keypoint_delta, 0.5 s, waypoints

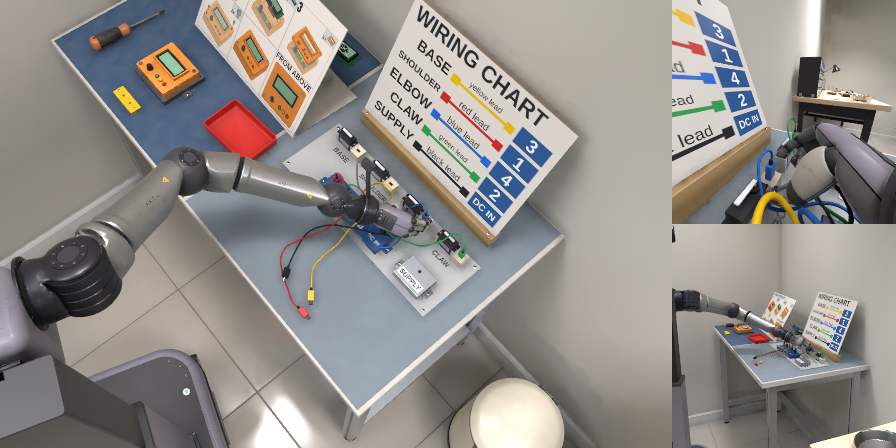R 206 1225 587, 68 62 39, 64 -23 -73, 25, tips 0 9 104, 13 58 105, 5 37 62, -8 34 56. Base. Camera 1286, 2 91 42, 100 -2 0

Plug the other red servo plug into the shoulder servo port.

R520424494427552476436558503t511508501i500499500m500500500r500500500 B500500500
